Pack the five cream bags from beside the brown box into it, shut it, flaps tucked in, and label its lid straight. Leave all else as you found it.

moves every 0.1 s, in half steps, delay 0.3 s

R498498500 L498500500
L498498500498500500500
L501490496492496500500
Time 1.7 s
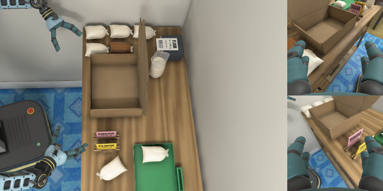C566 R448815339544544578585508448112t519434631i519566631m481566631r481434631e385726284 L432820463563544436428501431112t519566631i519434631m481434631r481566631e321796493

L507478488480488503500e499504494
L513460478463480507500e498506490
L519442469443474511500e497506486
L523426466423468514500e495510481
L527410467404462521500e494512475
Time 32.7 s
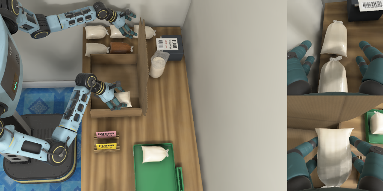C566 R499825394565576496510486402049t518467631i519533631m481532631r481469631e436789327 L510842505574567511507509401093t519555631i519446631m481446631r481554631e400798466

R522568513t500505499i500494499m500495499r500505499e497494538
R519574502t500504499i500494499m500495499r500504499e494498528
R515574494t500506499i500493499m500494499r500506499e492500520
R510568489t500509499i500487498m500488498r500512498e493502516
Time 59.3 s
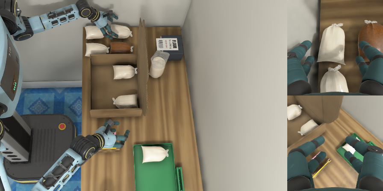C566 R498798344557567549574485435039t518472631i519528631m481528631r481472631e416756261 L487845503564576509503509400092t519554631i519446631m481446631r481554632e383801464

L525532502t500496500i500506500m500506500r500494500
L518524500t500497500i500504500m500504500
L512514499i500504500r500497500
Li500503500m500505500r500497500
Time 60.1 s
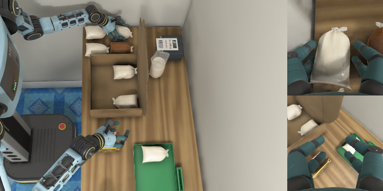C566 R498798344557567549574485435039t518472631i519528631m481528631r481472631e416756261 L495854504564576509502509400072t519544631i519456631m481453631r481544632e392800465

Lt500495500i500505500m500512500r500496499
Lt500495500i500505500m500499500r500496500
Lr500496500
Lr500495500
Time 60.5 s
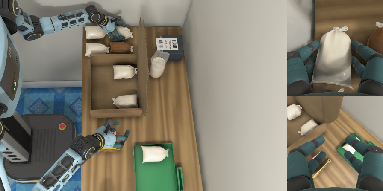C566 R498797344557567549574485435039t518472631i519528631m481528631r481472631e416756261 L495854504564576509502509400059t519537631i519462631m481457631r481539632e392800465

hold
Lt500497499i500505499m500505500r500496499
Lt500493499i500512499m500512500r500489499
Lt500488498i500519497m500519499r500482497
Lt500488498i500519497m500519499r500482497
L498496500t500487498i500518496m500519498r500482496
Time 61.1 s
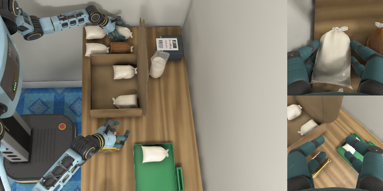C566 R498798344557567549574485435039t518472631i519528631m481528631r481472631e416756261 L495854504564576509502509400057t519536631i519463631m481455631r481537631e392800464

L496480499t500488498i500518496m500519498r500482496
L493458496m500517498r500483497
L489430490t500491499i500513498m500513499r500486498
L488408484498500499500t500493499i500509498m500509499r500490498
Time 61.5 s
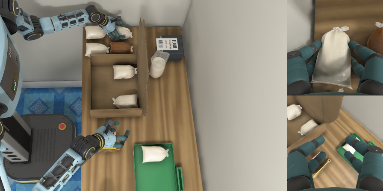C566 R498798344556567549574485435039t518472631i519528631m481528631r481472631e416756261 L495854504564576509502509400047t518531631i519468631m481461631r481533631e392800465

L489396470t501495499i500507499m500506499r500492499
L493394454t501496500i500505500m500505500r500494500
L499406434498500500500i500504500m500504500r500495500
L506422421t500497500i500504500m500504500
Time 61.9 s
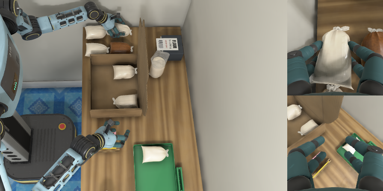C566 R498797344556567549574485435039t518472631i519528631m481528631r481472631e416756261 L494843502564576508503509400046t518531631i519469631m481462631r481532631e389800464

L509442424498498500500m500504500r500495499
L508462438498498499500
L503478462t500496499i500506499m500505500r500494499
L500490482t500495499i500507499m500507500r500493499
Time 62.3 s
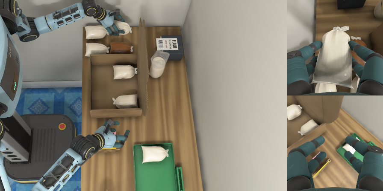C566 R498798344556567549574485435039t518472631i519528631m481528631r481472631e416756261 L494828492564577508503508400048t518532631i519467631m481460631r481534632e388802461

Lr500492499
Lt500494499i500508499m500508500r500491499
hold
Li500507499r500492499
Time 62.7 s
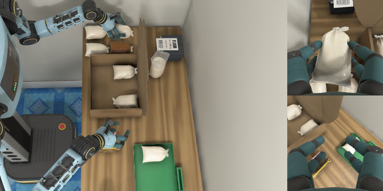C566 R498798344556567549574485435039t518472631i519528631m481528631r481472631e416756261 L495825485564576508504507400048t518532631i519467631m481460631r481534631e388802459

Lt500496500m500506500r500493499
Li500506499r500494499
Li500505499m500505499
Lr500495499
Lt500497499
Li500505499m500504500
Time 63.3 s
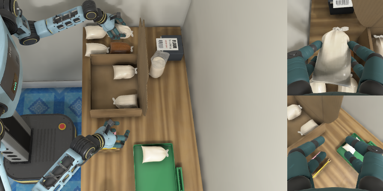C566 R498798344556567549574485435039t518472631i519528631m481528631r481472631e416756261 L495825485564576508504507400048t518532631i519468631m481460631r481533631e388802459

Lr500495499
Lt500496499i500506499m500506500r500494499
Lt500493499i500510499m500510500r500490499
Lt500492499i500511498m500512499r500488498
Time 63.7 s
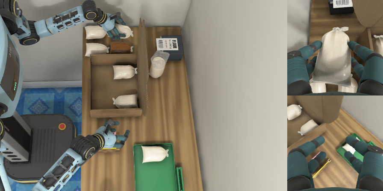C566 R498798344556567549574485435039t518472631i519528631m481528631r481472631e416756261 L495825485564576508504507400049t518532631i519467631m481459631r481534631e388802459

hold
Lm500510499r500490498
Lt501495499i500507499m500507500r500492499
Lt501496499i500505499m500505500r500494499
Lt500497500i500504500m500504500r500495500
Lt500497500i500504500m500504500r500496500
Li500505500m500505500r500495499
Lt500495499i500507499m500507500r500492499
Lt500494499i500508499m500508500r500491499
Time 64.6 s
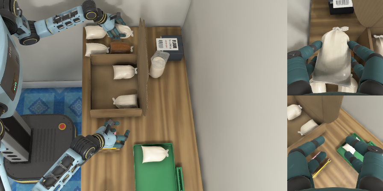C566 R498798344556567549574485435039t518472631i519528631m481528631r481472631e416756261 L495825485564576508504507400048t518532631i519467631m481460631r481534631e388802459

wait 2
Lt500495499i500507499m500506500r500493499
Lt500496499i500506499r500494499
Li500505500m500505500r500495499
Lt500497500
Lt500495500i500506499m500506500r500493499
Lt500494499i500509498m500509499r500491498
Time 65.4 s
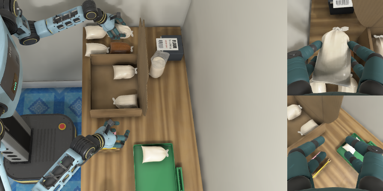C566 R498798344556567549574485435039t518472631i519528631m481528631r481472631e416756261 L495825485564576508504507400048t518532631i519467631m481459631r481533631e388802459

Lr500490499
Li500508499r500491499
Lt500496499i500506499m500506500r500493499
Li500505499m500505500r500494499
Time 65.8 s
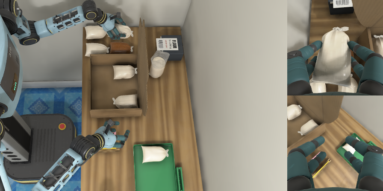C566 R498798344556567549574485435039t518472631i519528631m481528631r481472631e416756261 L495825485564576508504507400047t518531631i519468631m481460631r481533631e388802459

L499498496t501497500i500504500m500504500r500495499
L497496480498500500500
L496496458498498500500t500495499i500507499m500507500r500492499e497504486
L495496427498496500500t500493499i500509499m500509500r500490499
L494496399498494500500
L494494380496492499500r500492499
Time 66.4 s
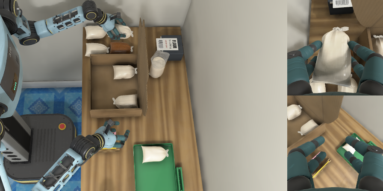C566 R498798344556567549574485435039t518472631i519528631m481528631r481472631e416756261 L495825484564576507504506400049t519532631i519467631m481459631r481534631e388803458

L494494370496492499500t500496500i500507499m500507500r500493499
L493494366496492499500i500505499m500505499r500495499
L493494366496492499500t500497500m500504500
L493496366496492499500i500504500r500496500e495500427
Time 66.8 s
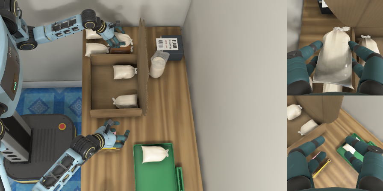C566 R498798344556567549574485435039t518472631i519528631m481528631r481472631e416756261 L494825467564577509508505400047t518531631i519468631m481460631r481533631e387805448

L493498368496492499500t500497499m500504500e496496431
L495506376496494499500
L497516390496494499500t500496499i500506499m500506500r500494499
L499530410496496501500t500495499i500508499m500508500r500492499e499496469
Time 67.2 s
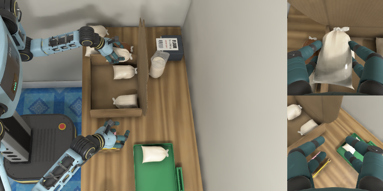C566 R498798344556567549574485435039t518472631i519528631m481528631r481472631e416756261 L494824445564576511513503401049t518532631i519467631m481459631r481534631e385805435

L500540430496496501500t500493499i500510498m500510499r500490498e501500496
L501554451e501500506
L500564465498498499500t500494500i500508499m500508500r500491499e497500503
L497572480t500496499i500506499m500506500r500493499e494500501
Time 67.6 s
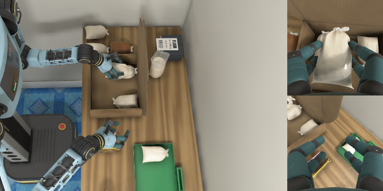C566 R498798344557567549574485435039t518472631i519528631m481528631r481472631e416756261 L494828427563577512516501401048t518532631i519467631m481459631r481533631e385804429

L495574489i500505499m500505500r500494499e495500503
L495568497t500497499i500504499m500504500r500495499e497502505
L496560501i500504500e501500504
L498550500t500496500i500506500m500506500r500494499e503500503
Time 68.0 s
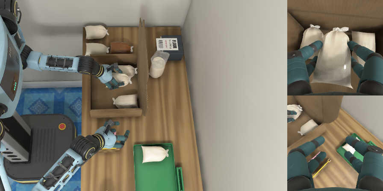C566 R498798344556567549574485435039t518472631i519528631m481528631r481472631e416756261 L494839421563576512518500402047t518531631i519468631m481460631r481533631e384804429

L498540500t500495500i500508499m500508500r500492499
L498524500t500499500i500503500m500505500r500496500
Lt500507500i500495500m500501500r500505500
Lt500512500i500489500m500496500r500510500
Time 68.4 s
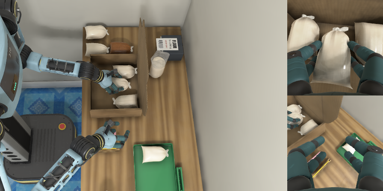C566 R498798344557567549574485435039t518472631i519528631m481528631r481472631e416756261 L494849421564576512518500402048t518532631i519467631m481459631r481533631e384804430

Lt500511500i500488500r500510500
L499500504i500492500m500495500r500508500
Lm500495500
Lr500501500
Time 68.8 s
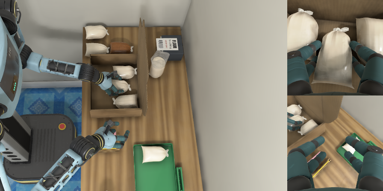C566 R498798344557567549574485435039t518472631i519528631m481528631r481472631e416756261 L494851420563576512518500402062t518540631i519462631m481459631r481540632e384804430

Lm500496500
Lr500499500
Lm500497500
hold
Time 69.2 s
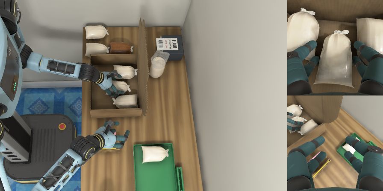C566 R498798344557567549574485435039t518472631i519528631m481528631r481472631e416756261 L494851421563576512518500402072t518544631i519456631m481456631r481546632e384804430

hold
hold
hold
hold
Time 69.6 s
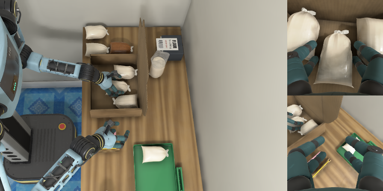C566 R498798344557567549574485435039t518472631i519528631m481528631r481472631e416756261 L494851421563577512518500402072t518545631i519456631m481455631r481545632e384804430

hold
Lm500499500
hold
hold
hold
hold
Lm500500499
hold
hold
hold
hold
Lm500499501
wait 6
Lm500500501
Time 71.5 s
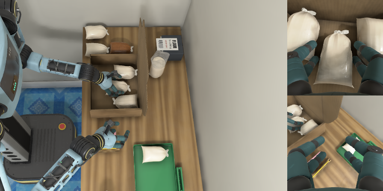C566 R498798344556567549574485435039t518472631i519528631m481528631r481472631e416756261 L494851421563576512518500402072t518545631i519456631m481456631r481545632e384804430

Lm500501500
Lm500500499
Lm500500499
hold
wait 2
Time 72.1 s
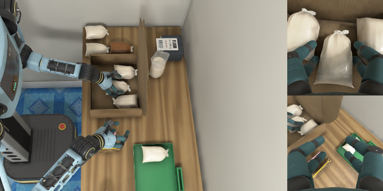C566 R498798344556567549574485435039t518472631i519528631m481528631r481472631e416756261 L494851421563576511518500402072t518545631i519456631m481456631r481545632e384804430

hold
hold
hold
hold
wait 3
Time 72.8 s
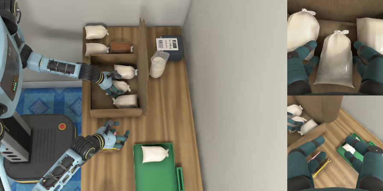C566 R498798344556567549574485435039t518472631i519528631m481528631r481472631e416756261 L494851421563576511517500402072t518545631i519456631m481456631r481545632e384804430

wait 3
L496482501
L492462502
L490438500
L488422501
L484406502e497500495
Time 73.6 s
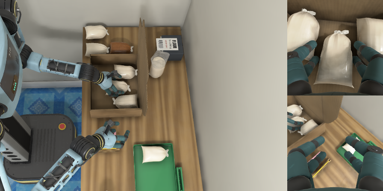C566 R498798344556567549574485435039t518472631i519528631m481528631r481472631e416756261 L494850421563577511517500402072t518545631i519456631m481456631r481545632e383804430

L479396507t500506500i500493500m500493501r500506500e497500497
L467406535497502503500t500510500i500489500m500489501r500510500e491502512
L456424566496504507500m500490500e480502529
L444452595492508510500e470504548
